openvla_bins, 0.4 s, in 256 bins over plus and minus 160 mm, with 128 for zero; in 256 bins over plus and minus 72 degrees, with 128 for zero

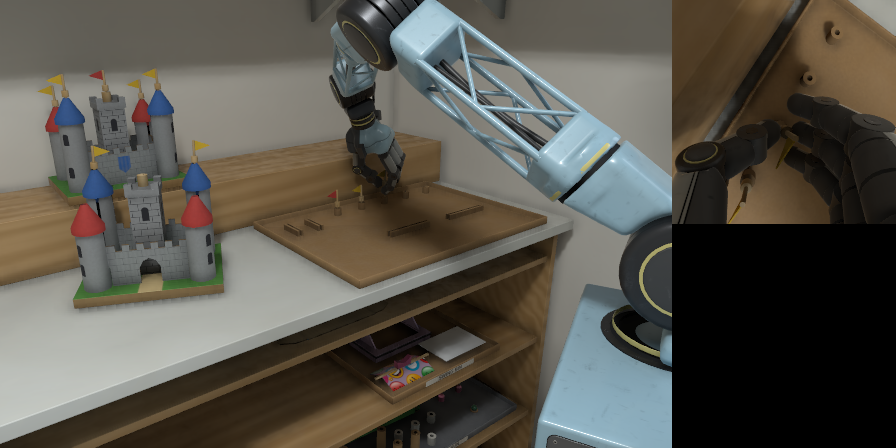R 120 -113 1440, 31 72 63, 89 1 -45, 9, tips 0 -15 175, 30 11 177, 0 17 178, -30 11 176. Camera 455, -2 -94 -34

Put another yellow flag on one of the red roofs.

95 99 80 128 109 121 0 128 128 128 128 128 128 128 128 128 128 128 128
